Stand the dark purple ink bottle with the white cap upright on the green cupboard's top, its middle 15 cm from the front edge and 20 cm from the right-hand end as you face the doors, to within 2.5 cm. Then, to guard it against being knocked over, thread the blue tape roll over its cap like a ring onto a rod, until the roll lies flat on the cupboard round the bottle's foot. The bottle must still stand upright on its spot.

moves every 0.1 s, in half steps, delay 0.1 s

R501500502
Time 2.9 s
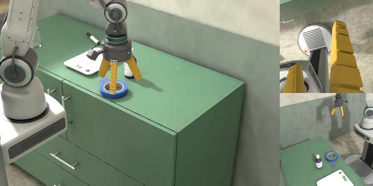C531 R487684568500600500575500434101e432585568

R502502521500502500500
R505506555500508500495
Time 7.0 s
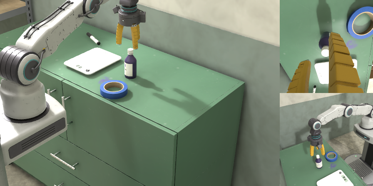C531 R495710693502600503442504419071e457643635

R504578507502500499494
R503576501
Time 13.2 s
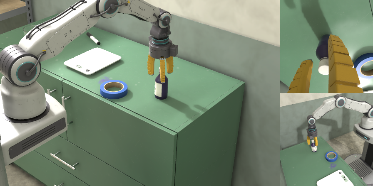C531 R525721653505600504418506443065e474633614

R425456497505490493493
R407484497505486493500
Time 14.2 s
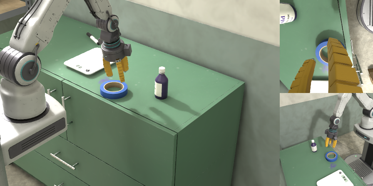C531 R482724651515597517437523426052e451608614

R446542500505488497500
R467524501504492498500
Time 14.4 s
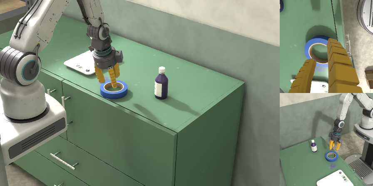C531 R475730650516597520441525423049e450610617

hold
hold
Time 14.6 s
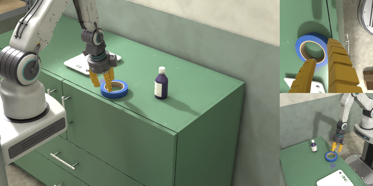C531 R471733650516596522444527422049e449611619

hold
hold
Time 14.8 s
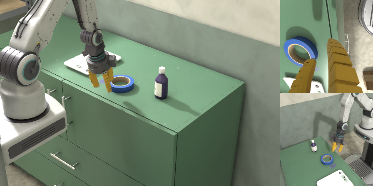C531 R471733650516596522444527421049e449611620

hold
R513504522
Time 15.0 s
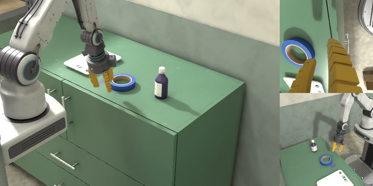C531 R471733651516596522444527421049e449611620

R527510545500498500497
R535516558
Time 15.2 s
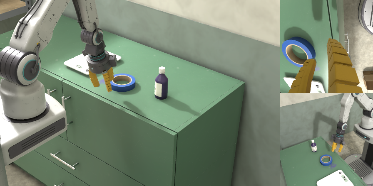C531 R472733652516596522444527422049e449612620

R536522560
R527534545500500500494
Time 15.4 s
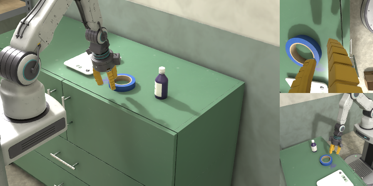C531 R475735659515596522445527421049e450616623

R513544522500500500495
R505538506
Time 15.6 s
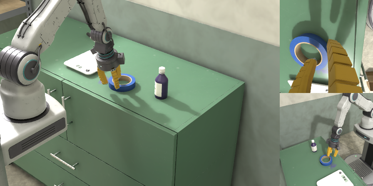C531 R478739664515597521445526421044e452621626

R503526501
R501514497
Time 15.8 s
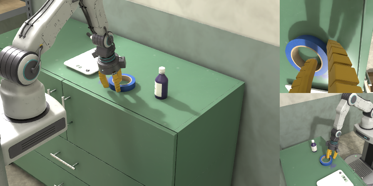C531 R479743665515597521445526421044e453625628

hold
hold
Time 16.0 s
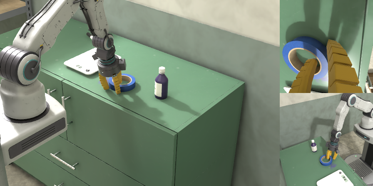C531 R479745665515596522445526421044e454626629

R499498498500500500468
hold
hold
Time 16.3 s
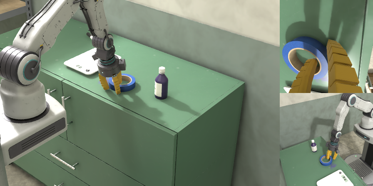C531 R479745665515596522445527421044e454626629

R502500499
hold
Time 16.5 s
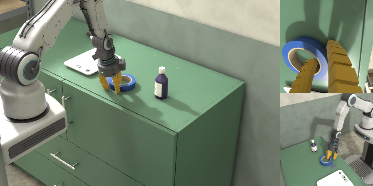C531 R479745665515596522445526421041e454626629

hold
hold
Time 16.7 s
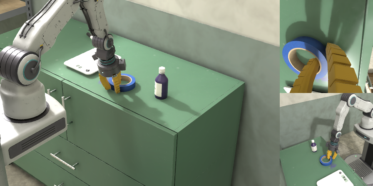C531 R479745665515596522445527421027e454626629

hold
hold
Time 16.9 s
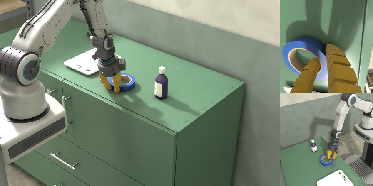C531 R479745665515596522445526421025e454626629

hold
hold
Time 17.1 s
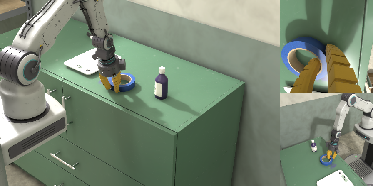C531 R479745665515596522445526421024e454626629

R502482499
R505462497
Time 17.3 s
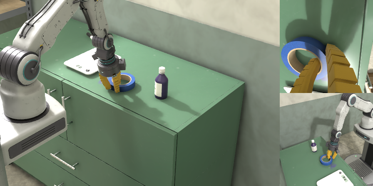C531 R479744665515597521445526421024e454626629

R512444492502502499500
R518442487500504500500
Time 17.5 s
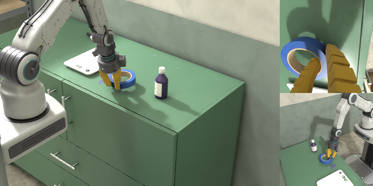C531 R480738665516596522445527421024e453620625

R513462491500504500500
R505486497
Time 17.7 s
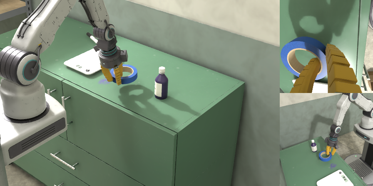C531 R482733664516596521444527422024e452618624

hold
hold
hold
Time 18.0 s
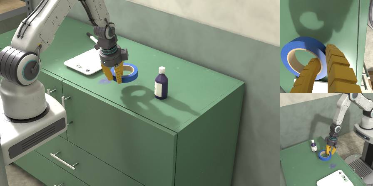C531 R482733664516596521443527422024e452617623

R513468491500504500500
R528434484500508500500
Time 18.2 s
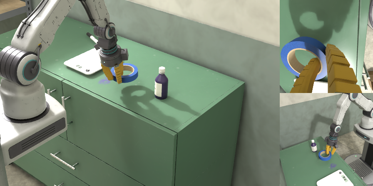C531 R482732663516596521443526422024e452617623

R536412478500510500500
R544412472500512500500
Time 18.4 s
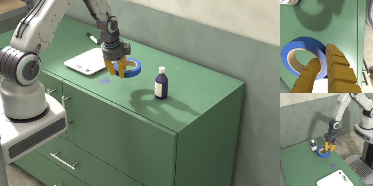C531 R486721661517596521440527425024e451610616

R557424463500516500500
R571440454500518500500
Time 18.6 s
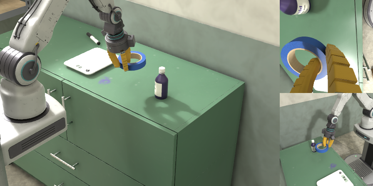C531 R490714658518596520437527427024e450607614

R584462448500520500500
R586480444500522500500
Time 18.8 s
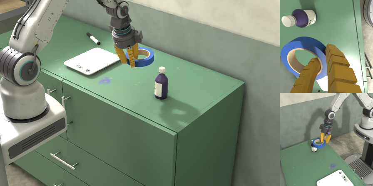C531 R498708653519596519432527432024e451605609

R580494450502520499500
R566500458502516499500
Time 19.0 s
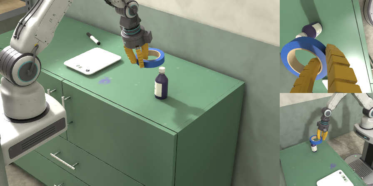C531 R507707648520596517426526438024e455605606

R538502473500510500500
R514500488
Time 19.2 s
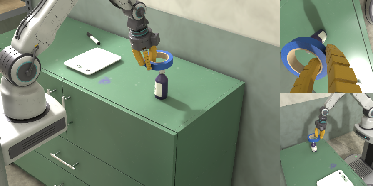C531 R513707644521596516423526442024e458606604

R503498496
hold
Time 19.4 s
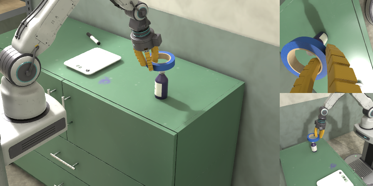C531 R514707644521596516422526443024e459607603

R500502500
R500522500
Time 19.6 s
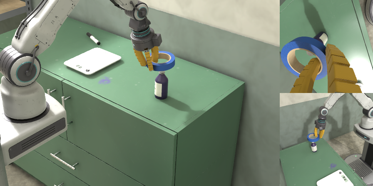C531 R514707643521596516422526443024e459607603

R500542500501500497500
R502554499
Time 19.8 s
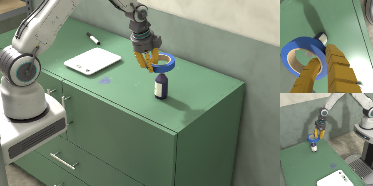C531 R514711643521596516422526443024e460608604

R502554499
R499556498
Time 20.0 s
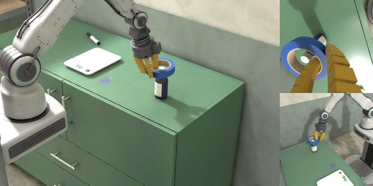C531 R514717643522596516423527443024e462610605

R499556498
R499556498
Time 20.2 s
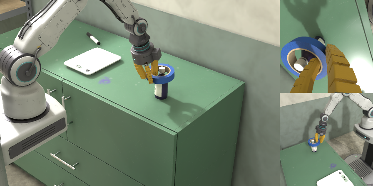C531 R514723643522596516423527443024e465614607

R499554498
R500554500
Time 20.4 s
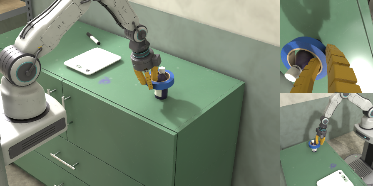C531 R514729643522596516423527443024e467617608

R500554500
R500550500
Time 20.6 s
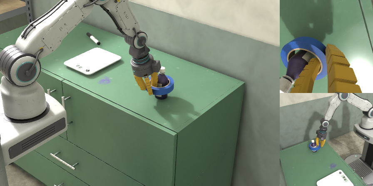C531 R514735643522596516423527443024e469621610

R500544500
R499532498
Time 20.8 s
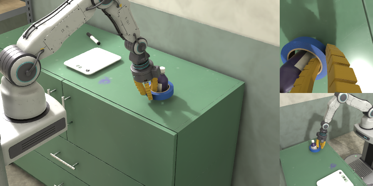C531 R514741643522596516423527443024e471625612

R499520498
R499510498
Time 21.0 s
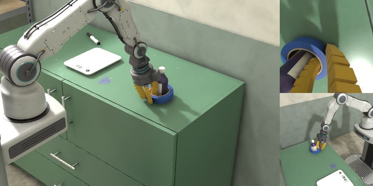C531 R514744643522596516423527443024e473629613

hold
hold
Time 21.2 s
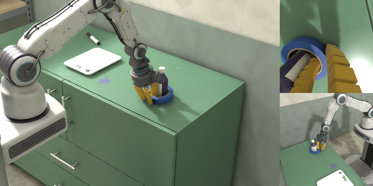C531 R514745643522596516423527443024e473629613

R500500500500500500510
R500500500500500500503
R499494498
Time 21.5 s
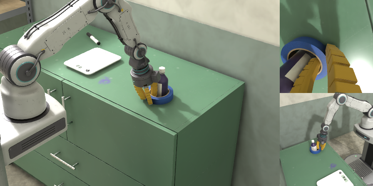C531 R514745643522596516423527443024e473629613

R499482498
R496462495500500500507
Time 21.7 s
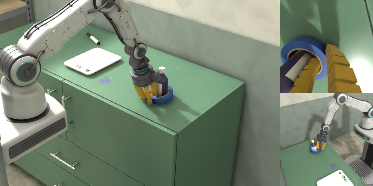C531 R514744643522596516423527443026e473629613

R489442492
R481424485500500500513
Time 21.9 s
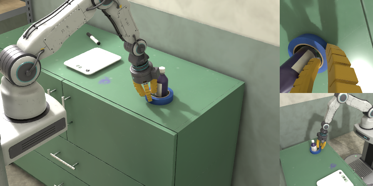C531 R513739643522596516423527443026e471626612

R472412478
R465404475500500500516
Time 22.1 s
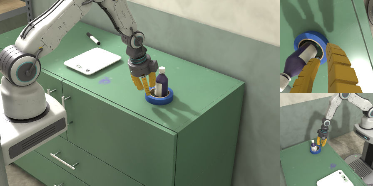C531 R511730641522596516423528443034e468619609

R465402475
R468410476498500501503
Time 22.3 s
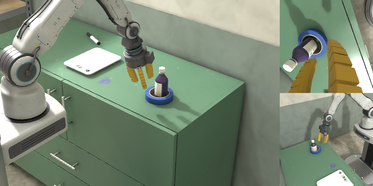C531 R506717637523596517423528443047e459606603

R474422479
R484446486
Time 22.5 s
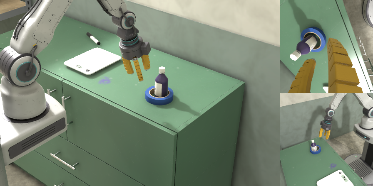C531 R503710636523596517423528443051e456603600

R492476493
R499496498
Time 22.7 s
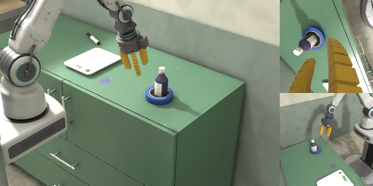C531 R502705634522596516423528443051e452599597

R503500501500500500500
hold
